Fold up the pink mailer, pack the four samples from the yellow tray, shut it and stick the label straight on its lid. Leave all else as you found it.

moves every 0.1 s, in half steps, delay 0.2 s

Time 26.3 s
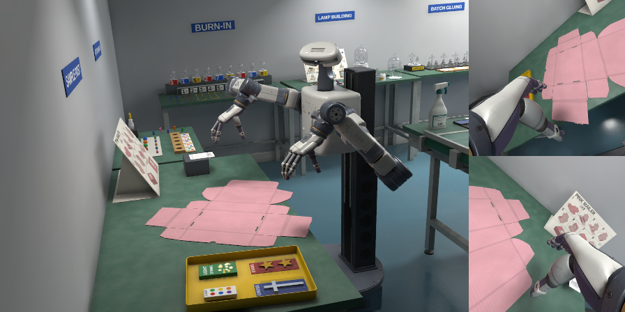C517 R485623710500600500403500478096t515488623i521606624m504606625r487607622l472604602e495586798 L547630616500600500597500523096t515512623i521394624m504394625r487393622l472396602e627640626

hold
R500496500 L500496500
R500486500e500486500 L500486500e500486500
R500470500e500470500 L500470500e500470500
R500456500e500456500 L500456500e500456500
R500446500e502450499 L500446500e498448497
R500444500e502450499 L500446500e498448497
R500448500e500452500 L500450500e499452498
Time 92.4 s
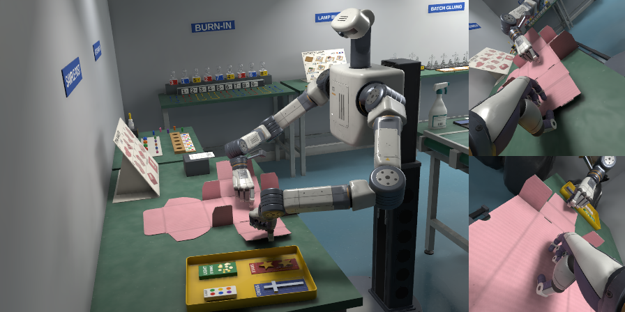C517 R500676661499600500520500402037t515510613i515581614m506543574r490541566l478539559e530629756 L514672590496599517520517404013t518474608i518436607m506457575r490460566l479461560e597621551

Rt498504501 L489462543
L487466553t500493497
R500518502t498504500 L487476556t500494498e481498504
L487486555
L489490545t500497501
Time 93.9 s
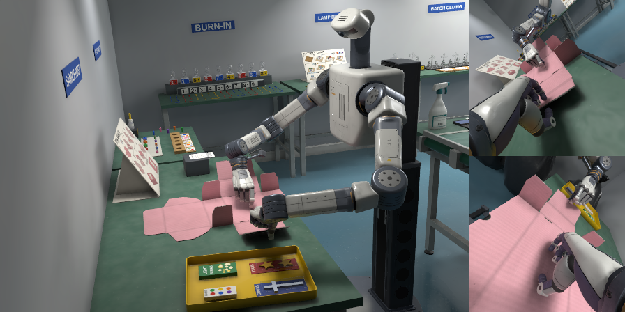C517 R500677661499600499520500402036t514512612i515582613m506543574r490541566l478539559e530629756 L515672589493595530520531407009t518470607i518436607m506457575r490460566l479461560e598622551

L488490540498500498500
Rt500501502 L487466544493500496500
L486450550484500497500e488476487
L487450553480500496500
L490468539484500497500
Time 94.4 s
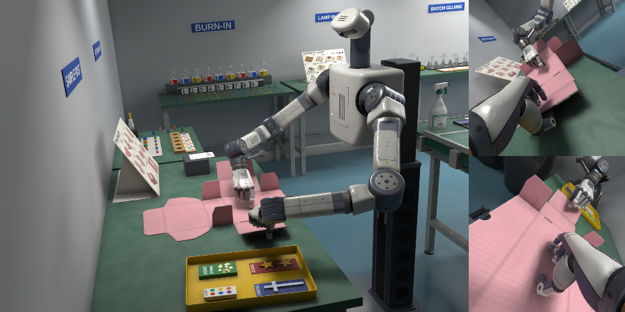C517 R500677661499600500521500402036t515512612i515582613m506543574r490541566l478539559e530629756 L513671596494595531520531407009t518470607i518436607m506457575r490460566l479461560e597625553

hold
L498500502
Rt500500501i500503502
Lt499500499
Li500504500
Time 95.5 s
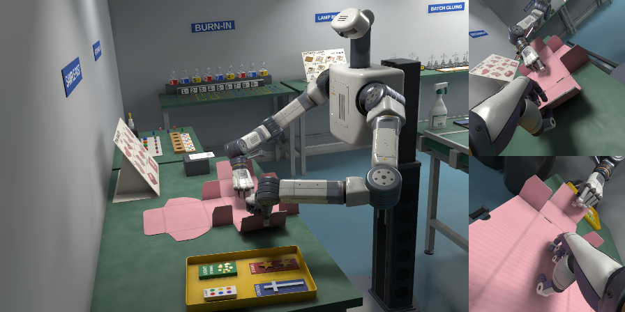C517 R500676661499600499521500402036t515512612i515582613m506543574r490541566l478539559e530629756 L512665601495597522520523405007t517471607i518441608m506457575r490460566l479461560e594621552

Li500505500
Ri500504502 Lt500499500i500500499
Rt501501501 Lt500496498i500502498m500500499r500499499l500500499
Lt501492496i501505496m500500497r500500497l500500497
Ri499505502 Lt501488495i502509495l501500497
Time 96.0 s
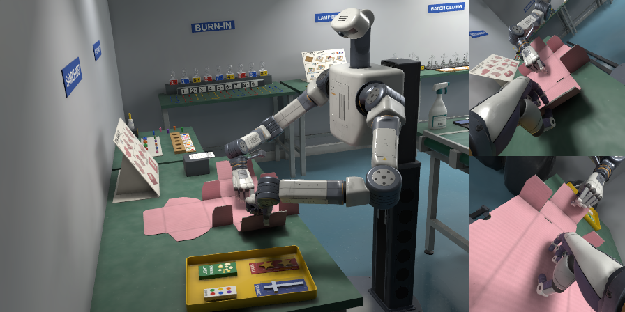C517 R500677661499600499521499402036t515512612i515582613m506543574r490541566l478539559e530629756 L512665601495597522520523405004t517470607i519447608m506457574r490460566l479461560e594621552

Rt500501501 Lm500500497r500500497
Lt501489496i501508497m500500497r500500497l501499497
Lt501489495m500500497
Lm500500497r500500497
L498500498i501507495m500500497l500500498
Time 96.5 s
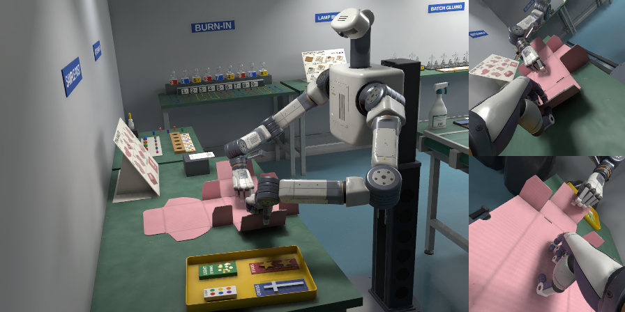C517 R500677661499600499521499402036t515512612i515582613m506543574r490541566l478539559e530629756 L512665601495597522520523405000t518466606i520450606m506457570r490459563l479461556e594621552

Rt499501501 L499494496m500500497r500500497l500500498
L498482498m500500497r500500497l500500498
L497464505
L492450519m500499498r500499497l500499498
L489442533498500500500
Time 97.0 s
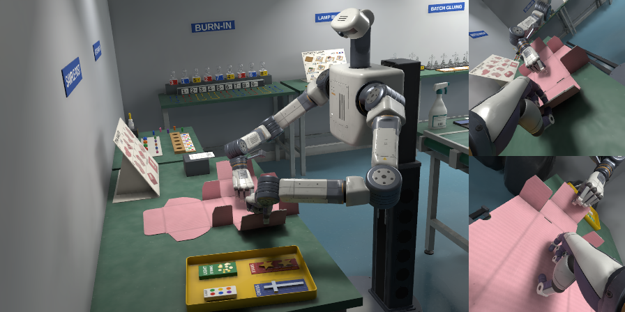C517 R500677661499600499521499402036t515512612i515582613m506543574r490541566l478539559e530629756 L512664601495597522520523405000t518466607i519450607m506457565r490459560l479460553e594621552

L486444548494500499500
Rt499501500 L484446558492498498500m500499499r499499498l500499499
L483458564491498496500
Ri500506501 L483472564489498496500
L488484551491500496500
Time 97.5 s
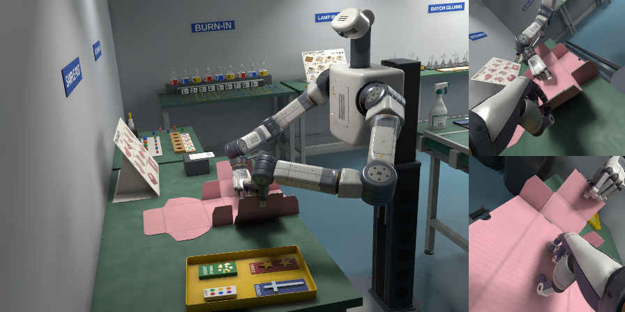C517 R500677661499600499521499402036t514512612i515582613m506543574r490541566l478539559e530629756 L510651610496598519520519404000t518466607i520451606m506455564r490457557l479459551e590618552

L493496527494500499500
Ri500505502 L496502507
hold
hold
L498506500t501491495i501505496
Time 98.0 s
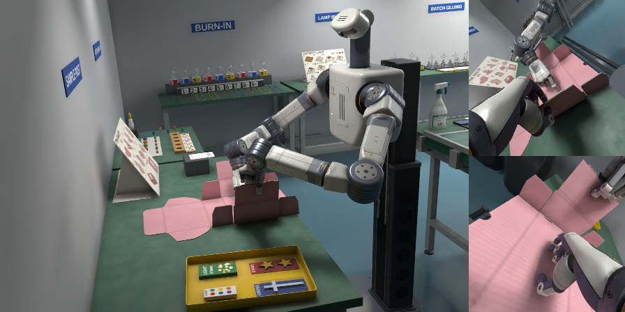C517 R500677661499600499521499402036t514512611i515583613m506543574r490541566l478539559e530629756 L508647619497599511520512403000t518466607i520451606m506454563r490456556l478458550e582617554

Lt500497499i500502499
Lt500501500i500499500
Lt500503500i499497501
Lt500505500i499494501
Rt498500501i499505503 Lt500510500i498486501m500502504r500502503l501502502
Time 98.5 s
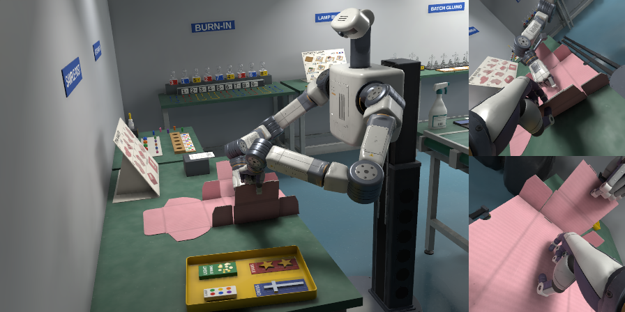C517 R500677661499600499521499402036t514512611i515582613m506543574r490541566l478539559e530629756 L508647619497599512520512403000t517466607i520451606m506454563r489456556l478458550e582618554

Lt500509500m500501505r501504506l500502505
Lm500500507r500502506l500501504
L496500499t500502499m500500506r500503504l500501505
L496488499m500501505r500501503
L496470499t500499499m500501503r500500502l501501504
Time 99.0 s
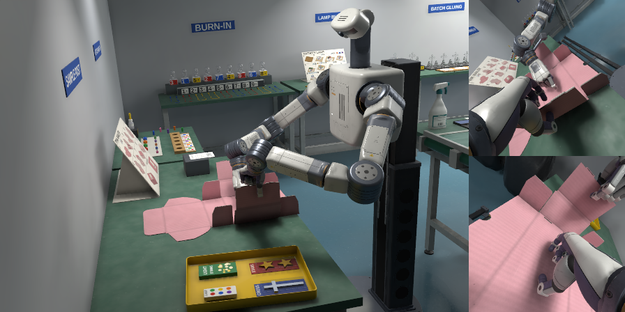C517 R500677661499600499521499402036t514512612i515582614m506543574r490541566l478539559e530629756 L508647619497599512520512403018t517478607i518436607m506456568r490460561l478460554e583618554

L496448497t500498499r500500502l501500502
Ri500506502 L490440498t499497499m500500501r500499502e481474494
L459462502506500499500l500500501e463486511
L419498508510500500500t500497500e444502534
L394522511514500501500t501495499
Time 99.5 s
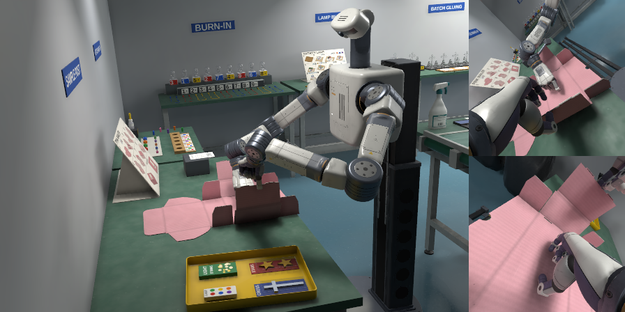C517 R500677661499600498521499402036t514512612i515582614m506543574r490541566l478539559e530629756 L508639619497599512521512403016t517477606i518436607m506457573r490460565l479461559e580615554

Ri500506501 L387528512514500503500t501495501
L392528511513500505500
L392530509513500507500
Ri499506502 L396542508512498511500
Rt499499501 L403554507509496514500
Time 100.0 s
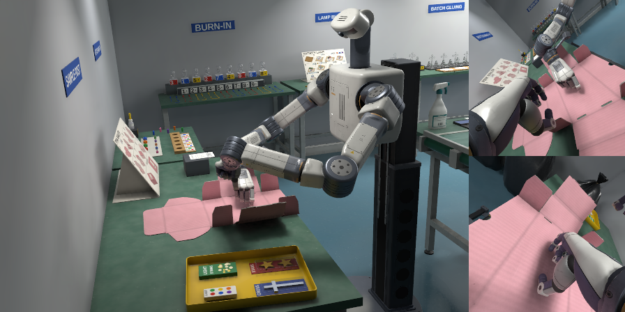C517 R500677661499600499521499402036t514512612i515582613m506543574r490541566l478539559e530629756 L486641622496597522520523405010t518471606i518436607m506457574r490460566l479461560e565616565

L411570507507494518500
L424580503506492520500
L453594501503494517500
L480596498502496513500
L496568497
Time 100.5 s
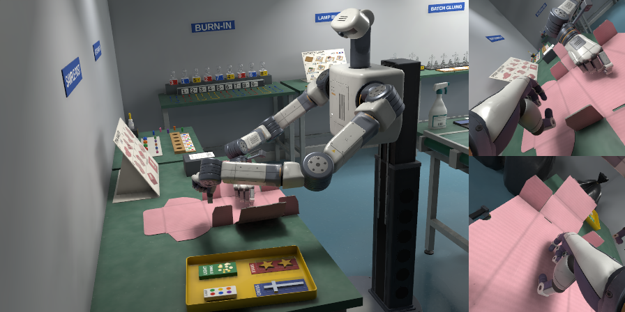C517 R500677661499600499521499402036t514512612i515582613m506543574r490541566l478539559e530629756 L464653625485594530519533407010t518471607i518436607m506457574r490460566l479461560e552618581

L499532496
Ri500507502
L498504498
hold
L502504500
L512506502
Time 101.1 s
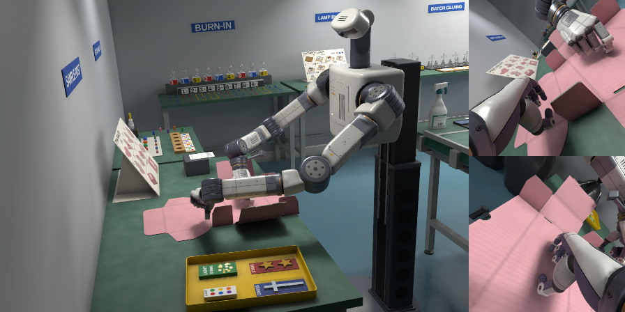C517 R500677661499600499521499402036t514512612i515582613m506543574r490541566l478539559e530629756 L461666625479593530519534408010t518471607i518436607m506457574r490460566l479461560e552622586

L522498504e526512473
Rt499498501 L532482504
L536468505
L541466508
L545468509502500498500
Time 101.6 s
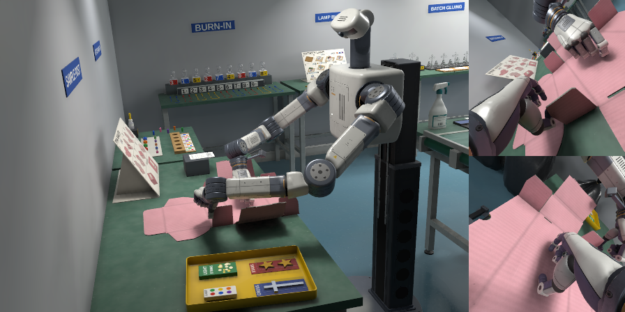C517 R500677661499600499521499402036t514512612i515582613m506543574r490541566l478539559e530629756 L465665625479593530519534408010t517471607i518436607m506457574r490460566l479461560e557624581

L553470511
L559476512504498501500t505500499
Ri499507502 L563484513503498505500
L565494513502496509500t506500500
L563502513501494515500
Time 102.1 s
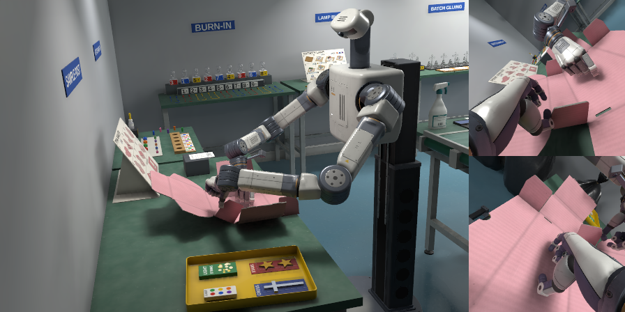C517 R500677661499600499521499402036t514512612i515582613m506543574r490541566l478539559e530629756 L476657628478593531519535408010t514471606i518436607m506457574r490460566l479461560e566626572

L559512512503492517500t505501501e576518466
L553518511503492517500
L547510509
L539494508500500500500t503502501
L537472507498504487500
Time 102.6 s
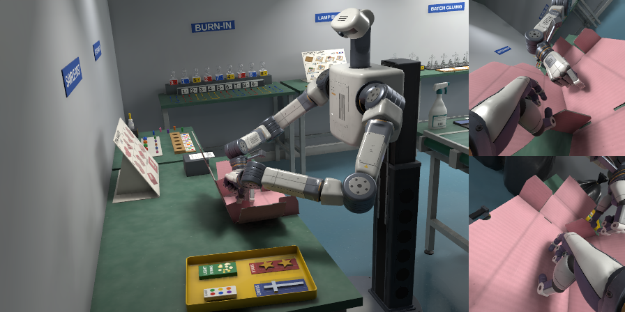C517 R500677661499600499521499402036t514512612i515582613m506543574r490541566l478539559e530629756 L490656631466589530519538410008t518469605i518436607m506457574r490460566l479461560e583630564

L540454512497510475500t501502501
L556454515497510473500t498501501
Rt499497500 L576470515500508480500t497500500
L593488515501504486500t497499500
L599494514500504488500
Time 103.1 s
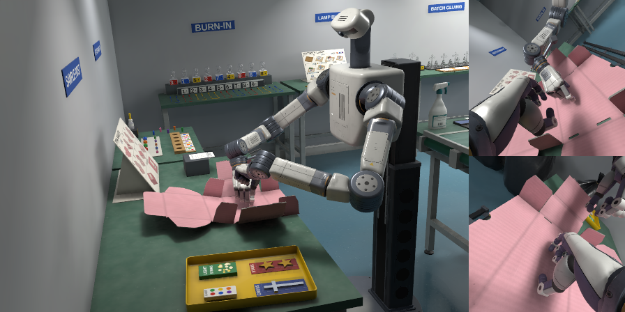C517 R500677661499600499521499402036t514512612i515582613m506543574r490541566l478539559e530629756 L502649634477593530519534408010t521471607i518436607m506457574r490460566l479461560e585627559

L599496516500504488500
Rt500499501 L599496516500504488500
L599496516500504488500
L601496514500504490500
Rt501500500i499508501 L579498512500504492500
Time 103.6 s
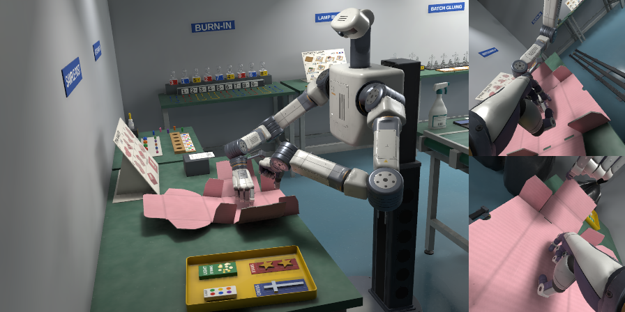C517 R500677661499600498521498402037t513511611i515582613m506543574r490541566l478539559e530629756 L526646638487594530520532407010t518471607i518436607m506457574r490460566l479461560e598623552

L542498506
hold
Ri499507502
L496502497500500498500
Rt501500501 L491502496
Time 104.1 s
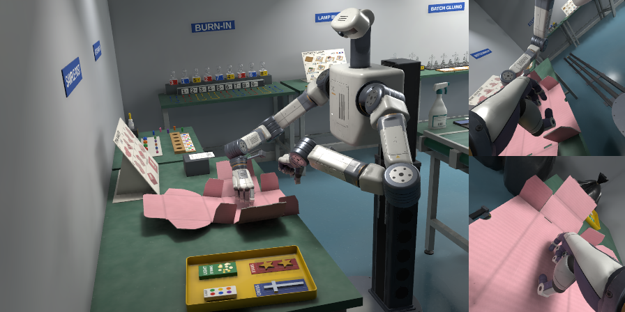C517 R500677661499600499521499402037t513512611i515583613m506543574r490541566l478539559e530629756 L542645640493595530520531407010t518471607i518436607m506457574r490460566l479461560e606619548

L455502489
Rt502500501 L414500481
L387498475
L383498474e421514529
L385498475e420508531
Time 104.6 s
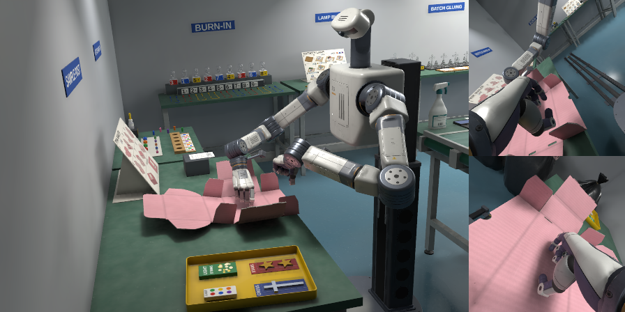C517 R500677661499600499521499402036t513512611i515583613m506543574r490541566l478539559e530629756 L535645638493595530520531407010t518471607i518436607m506457574r490460566l479461560e601621550

L383498474e420504535
Ri499506502 L383496474e419500539
Ri499506503 L385498475
L385496475
Ri498506503 L383498474
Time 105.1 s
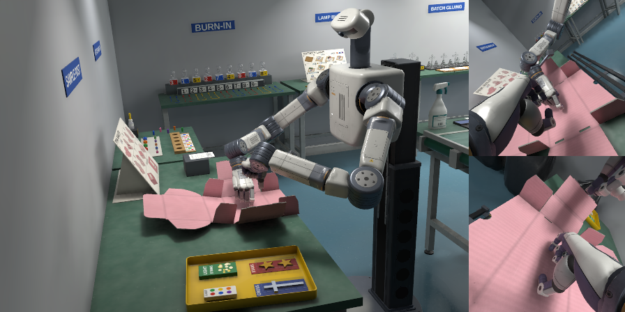C517 R500677661499600499521499402036t514512611i515583613m506543574r490541566l478539559e530629756 L507644633494595530520531407010t518471607i518436607m506457574r490460566l479461560e582623558

Ri498506502 L385504475499498504500
L386514477501496506500
L395534483499494514500
L406556489500492520500
L432584492500492520500
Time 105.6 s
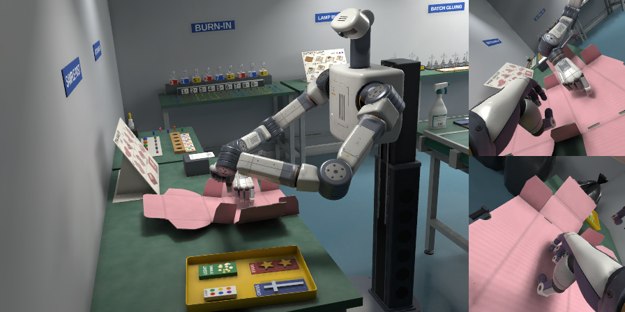C517 R500677661499600498521499402036t514512612i515582614m506543574r490541566l478539559e530629756 L480644627492595531520532407010t518471607i518436607m506457574r490460566l479461560e562620571

Ri499506502 L461596492499494514500
L493576495e510524510
L513538498499498504500e520516490
L528504502
L540484506
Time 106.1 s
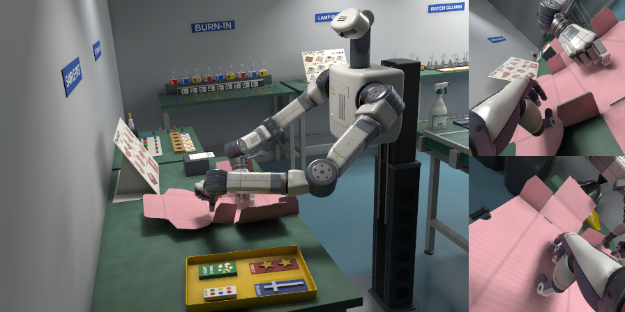C517 R500677661499600498521499402036t514512612i515582614m506543574r490541566l478539559e530629756 L466661626480593530519534408010t518471607i518436607m506457574r490460566l479461560e558624579

L549474510502500498500
L555476511
L559482512504498503500
L563490513502496509500t502501500
L563498513504494513500
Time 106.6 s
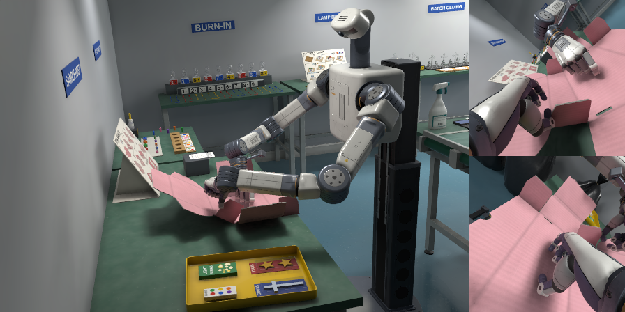C517 R500677661499600498521498402036t514512612i515582614m506543574r490541566l478539559e530629756 L476657628479593531520535408009t516470606i518436607m506457574r490460566l479461560e566626573

Ri499506501 L561504510503494517500
L555512509503494517500t503501500
L549516510501494516500t503501501
L535516507500494510500e547508481
L522514504501496506500t503502501
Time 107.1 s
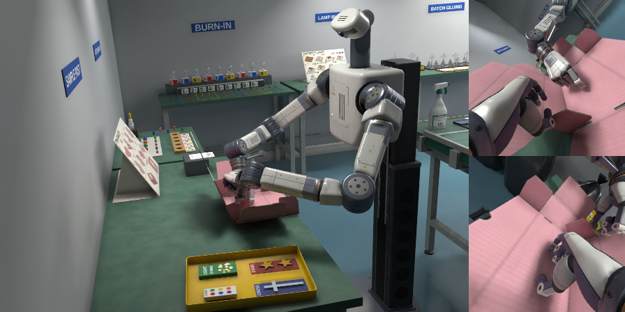C517 R500677661499600498521499402036t514512612i515583613m506543574r490541566l478539559e530629756 L490656631467589531519538409009t516470606i518436607m506457574r490460566l479461560e582631565

L510512502
Lt502502501
hold
L496506497
Ri499505502
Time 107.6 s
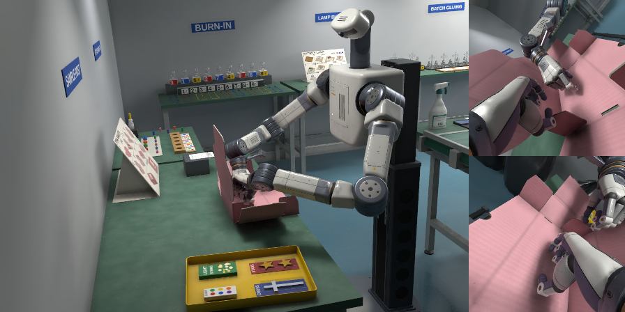C517 R500677661499600499521499402036t514512612i515583613m506543574r490541566l478539559e530629756 L495657632461587529519539410009t518470606i518436607m506457574r490460566l479461560e589632562

L489502496501502496500t501502502
L476498495501502494500
L460494494500504490500t500502502
L451496490501506486500
L445500489501506484500
L447506489502506482500
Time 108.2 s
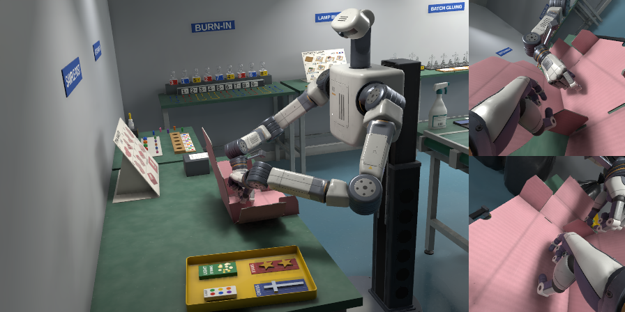C517 R500677661499600499521499402036t514512612i515583613m506543574r490541566l478539559e530629756 L491655631466589530519538410009t519470606i518436607m506457574r490460566l479461560e585631563

L451510490499506484500t500504501
L455510489500504488500t500504501
L461510490500502492500
L467510493t500503502
L475500495t500503502
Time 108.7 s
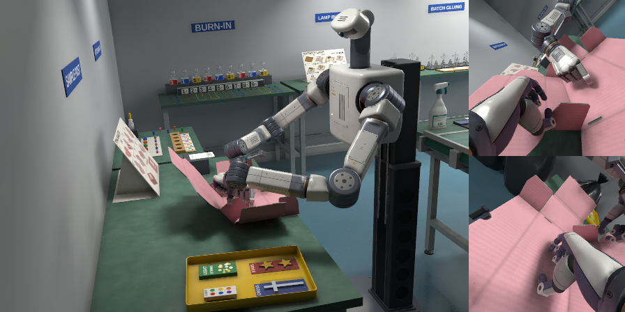C517 R500677661499600499521499402036t514512612i515583613m506543574r490541566l478539559e530629756 L480655629478592532520536409010t517471606i518436607m506457574r490460566l479461560e571628569

L488484498
L506464501500500500500
Rt502499501 L523452509t501498499
L545454511501502494500t500497499
L571466510501506484500e530486463
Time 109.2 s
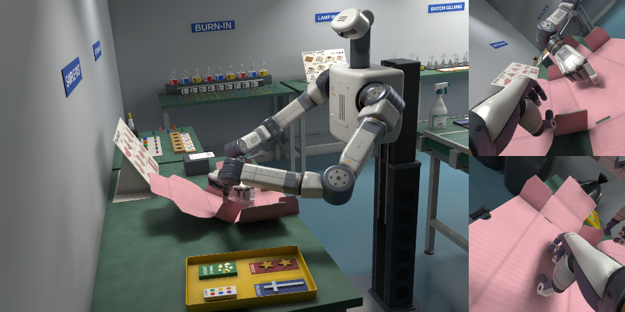C517 R500677661499600499521499402036t514512612i515583613m506543574r490541566l478539559e530629756 L478651629479593531520535409013t517474608i518436607m506457574r490460566l479461560e567626571

L590480508500508480500t500499499
L600490510500506482500
L603496515501504486500
L602500519500502492500
L600504520
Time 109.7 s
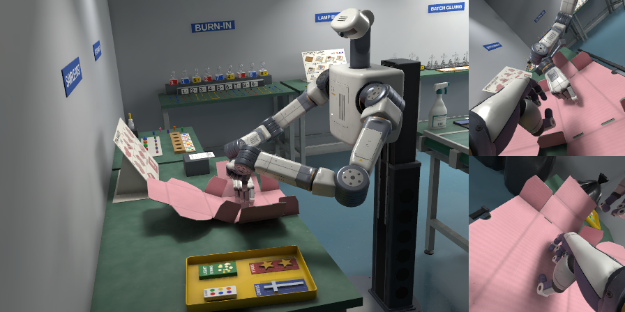C517 R500677661499600499521499402036t514512612i515582613m506543574r490541566l478539559e530629756 L498644632491594531520533408010t518471606i518436607m506457574r490460566l479461560e575623563

Ri499505503 L600506520
L602506519
Rt501500500 L602506520
Rt501500500 L602506520e570478467
Ri499506502 L602506520498502498500e566472468
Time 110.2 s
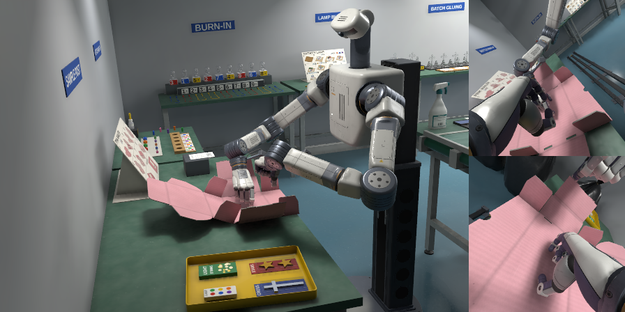C517 R500676661499600498521499402036t514512612i515582614m506543574r490541566l478539559e530629756 L524645637493595531520532407010t518471606i518436607m506457574r490460566l479461560e592623554

L582506517
L543504509
Ri499506501
hold
hold
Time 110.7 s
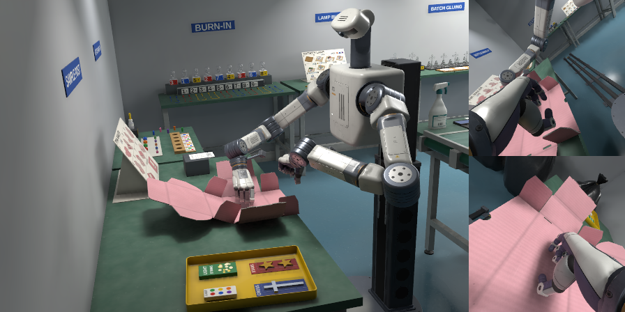C517 R500677661499600498521498402036t514512612i515582614m506543574r490541566l478539559e530629756 L542646641493595530520531407010t518471606i518436607m506457574r490460566l479461560e606618548

L509520504502500500500
L521538508504500501500
L530552512504500501500
L528552512504500501500
L522556511
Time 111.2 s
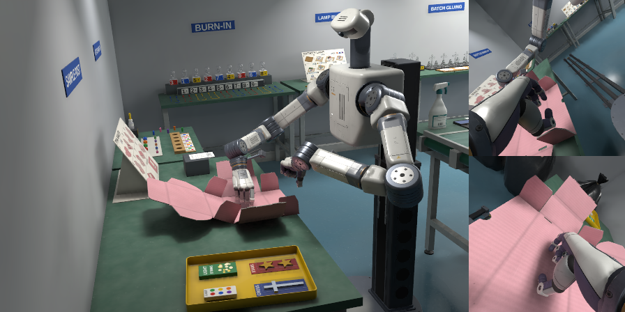C517 R500677661499600499521499402036t514512611i515582613m506543574r490541566l478539559e530629756 L545650642493595532520532407010t518471606i518436607m506457574r490460566l479461560e608619548

L513558505502500500500
L500558498502500500500
L489556494
Ri499506502 L479540492
L471518492
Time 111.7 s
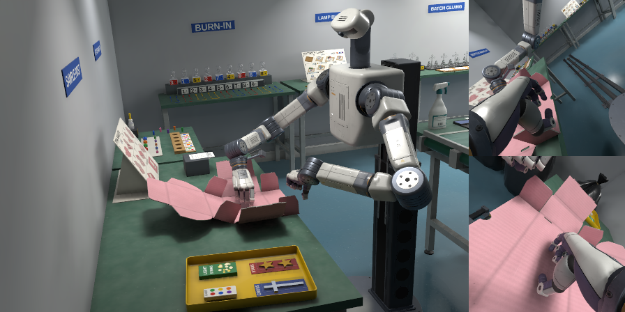C517 R500677661499600499521499402036t514512611i515582613m506543574r490541566l478539559e530629756 L548664643493594534519534408010t518471606i518436607m506457574r490460566l479461560e614623550

L467490491
L463472491
L457464489
L453466489
L447468487t498500500
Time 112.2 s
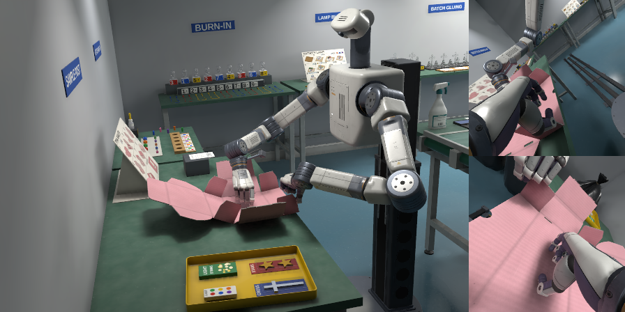C517 R500677661499600499521499402036t514512611i515582613m506543574r490541566l478539559e530629756 L542663642493594534519534408010t519471606i518436607m506457574r490460566l479461560e611625551

L442470486502500500500t497500500
Rt500499501 L436478485504500501500t496500500
L434486485504500501500t495500500
L434496485504500501500t494500501
L434504485504500501500t495501501
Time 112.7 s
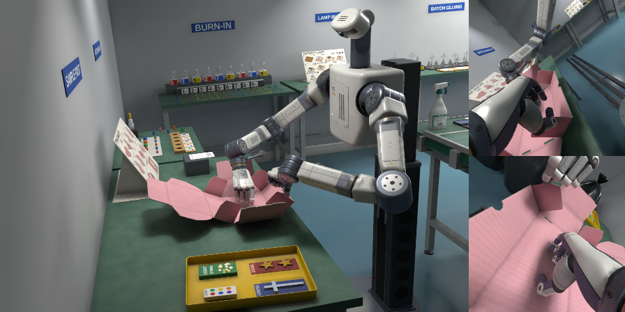C517 R500677661499600499521499402036t514512611i515582613m506543574r490541566l478539559e530629756 L530656639493593535520536409009t520470606i518436607m506457574r490460566l479461560e603626553

L440512486504500501500t496502501
L445516487504500501500
Ri500506503 L459518490
L471516492t498503502
Lt499503502
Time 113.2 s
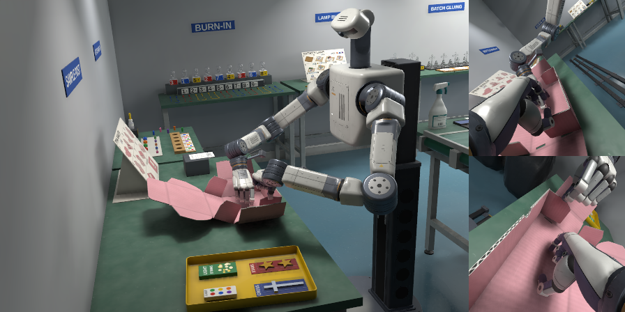C517 R500677661499600499521499402036t514512612i515582613m506543574r490541566l478539559e530629756 L517657637492592538520539410008t516469606i518436607m506457574r490460566l479461560e594629557

Ri500506502
Lt500503501
Lt501503501
hold
R502514502
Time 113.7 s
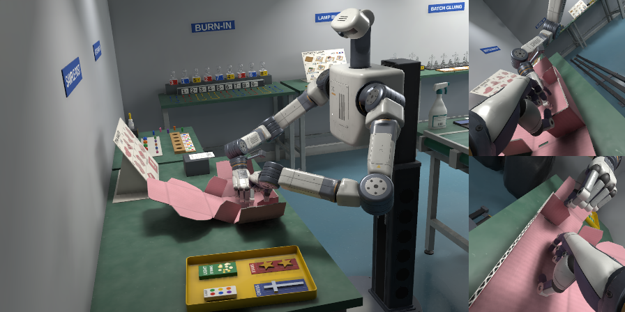C517 R500677661499600498521498402036t514512612i515582614m506543574r490541566l478539559e530629756 L515657636492592538520539410009t515470606i518436607m506457574r490460566l479461560e592629559

R502480502504504499500 Lt502503501
R504438503504508499500t499499500
R501404504502520500500t500499500i500502500
R502398511500530500500t501500500i500496498
R501410516500538500500i500495498 Lt501502502
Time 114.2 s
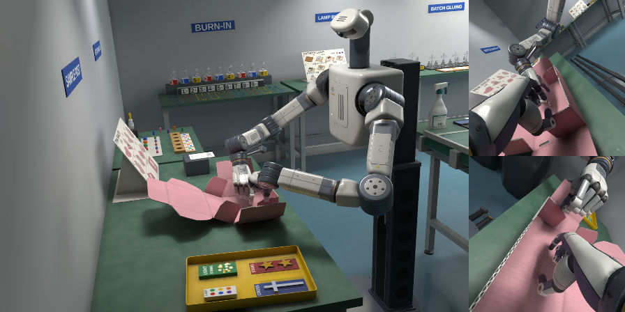C517 R501670661500600500517500402039t514511612i515588616m506543574r490541566l478539559e529628757 L514657636492592538520539410010t517471606i518436607m506457574r490460566l479461560e592629558

R499420516500540498500
R494430517500542498500
R493440517497542495500
R486452518495540493500
R482462519494538489500 Lt500503502
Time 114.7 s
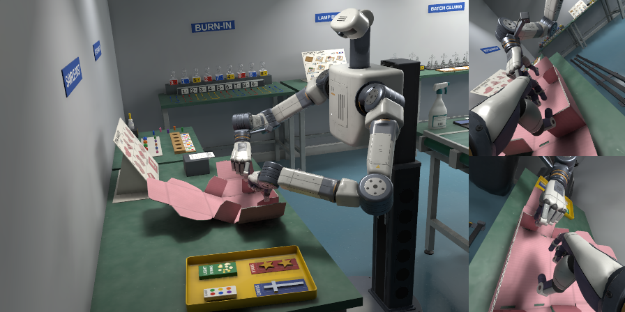C517 R500649665500600500485500401037t515511612i515583613m506543574r490541566l478539559e527621764 L514657636492592538520539410009t518470606i518436607m506457574r490460566l479461560e592629558

R478472520493538486500
R476476518491538486500
R474482517489536485500
R474486519489534485500
R472492519487534483500
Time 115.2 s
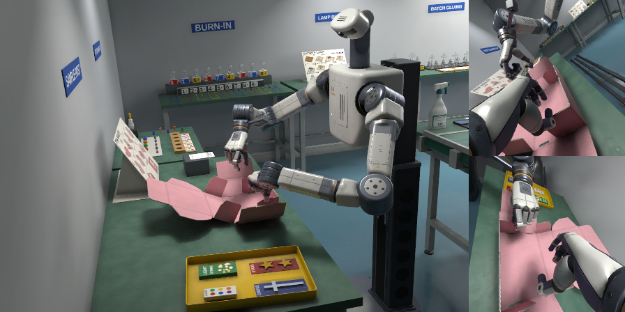C517 R496641669509599492454496411037t515511612i515583613m506543574r490541566l478539559e529620768 L514657636492592538520539410009t518471607i518436607m506457574r490460566l479461560e592629558

R470492518487536483500
R470494518487536483500
R470496518487534483500e513500519
R470498518485532483500
R470498518485534483500 Lt501503501
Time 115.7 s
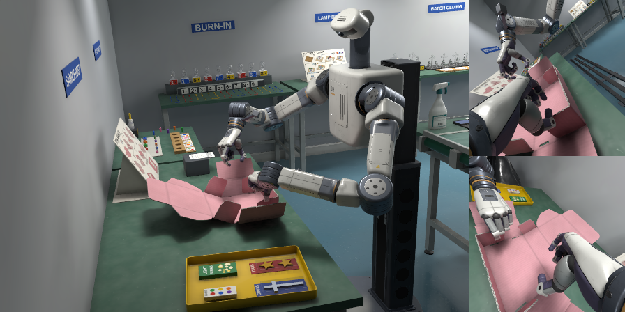C517 R490638673518596477430496429037t515511612i515583613m506543574r490541566l478539559e531621772 L514657636492592538520539410010t517471607i518436607m506457574r490460566l479461560e592629558

R471500521487534483500
R470496518487534483500
R470498518485534483500 Lt500503501
R470498518485534485500
R472498519485534483500 Lt500502500
